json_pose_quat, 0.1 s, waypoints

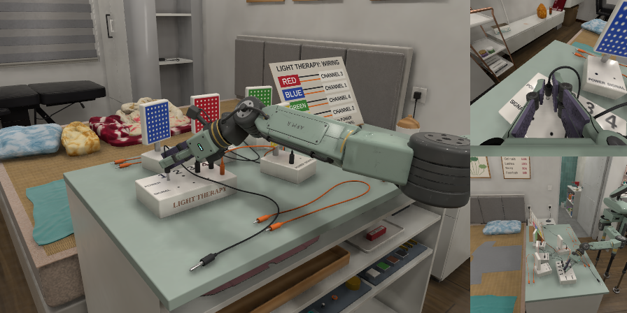R 801 524 943, 72 47 -51, 56 -83 2, 13. Base. Camera 51 897 1272, 74 -57 -36, -61 -80 1
{"arm": {"position": [0.801, 0.524, 0.943], "rotation": [0.134, -0.830, -0.260, -0.474], "gripper": 0.013}, "base": [0.000, 0.000, 0.000]}

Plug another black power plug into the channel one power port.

{"arm": {"position": [0.797, 0.523, 0.929], "rotation": [0.133, -0.836, -0.260, -0.464], "gripper": 0.000}}
